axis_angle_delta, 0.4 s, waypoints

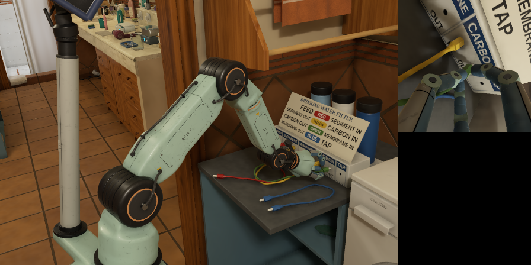R 672 -81 774, 85 -16 -50, 8 -90 43, 12, tips 0 -4 145, 17 10 146, -18 -1 151. Base. Camera -432 -716 1487, 60 69 -41, 73 -68 -7

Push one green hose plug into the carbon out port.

position: 0.8 -0.5 -0.1; rotation: -0.17 -0.41 0.89 1.1; gripper: 0.0; thumb: 0.0 0.6 -0.3; index: 0.0 0.0 0.0; middle: 1.3 -0.8 -0.7
base: 0.0 0.0 0.0
